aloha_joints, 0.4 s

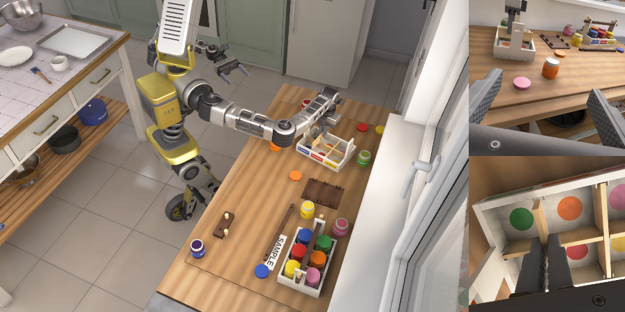R joints 79 64 -79 79 -95 89 0, 482 -424 93, 1 1 -100, 26 -96 0, 5. L joints 73 60 -91 128 -26 19 -83, 336 7 203, 3 -98 -17, -100 -4 0, 90. Torso joints 416. Base. Camera -510 -1259 1328, 36 57 -74, 82 -57 -4
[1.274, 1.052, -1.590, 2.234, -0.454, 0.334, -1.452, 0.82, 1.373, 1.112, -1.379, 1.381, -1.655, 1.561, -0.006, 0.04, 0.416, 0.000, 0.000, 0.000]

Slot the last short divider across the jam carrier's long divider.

[1.274, 1.051, -1.590, 2.234, -0.454, 0.334, -1.452, 0.82, 1.366, 1.109, -1.381, 1.373, -1.657, 1.552, -0.010, 0.00, 0.416, 0.000, 0.000, 0.000]
